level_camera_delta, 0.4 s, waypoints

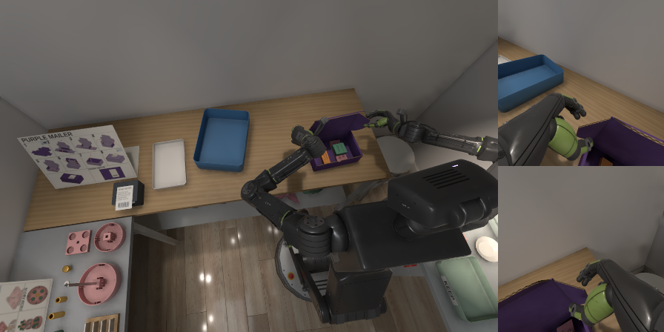R 526 937 650, -70 65 28, 47 13 87, 41, tips 16 20 124, 24 76 125, 7 76 125, -10 40 62, -22 40 56. L 235 933 590, 47 75 47, 80 -15 -58, 41, tips 15 -20 124, 25 -75 126, 8 -77 125, -10 -41 62, -22 -40 56. Base. Camera 1130, -3 91 41, 100 3 0

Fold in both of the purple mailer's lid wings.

R529473489500497500502t499498500i500500501m499499500r500500503l500500502 L481470482500502500501t500501500i499499500m499501501r500500503l500500502 B500500500
